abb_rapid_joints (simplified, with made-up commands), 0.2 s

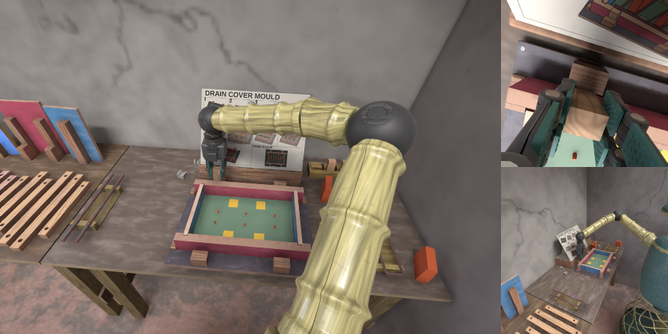R joints 120 28 56 97 -65 -70 61, 773 -81 876, 2 0 -100, -7 -100 0, 30. Torso joints 488. Base. Camera 117 -199 1492, 75 -1 -67, 1 -100 3
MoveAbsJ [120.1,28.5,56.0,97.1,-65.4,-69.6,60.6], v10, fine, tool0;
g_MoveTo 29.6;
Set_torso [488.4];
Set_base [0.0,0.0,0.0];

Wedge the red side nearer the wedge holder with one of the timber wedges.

MoveAbsJ [120.1,28.5,55.9,97.1,-65.1,-69.7,60.5], v10, fine, tool0;
g_MoveTo 42.8;
Set_base [0.2,0.0,0.0];
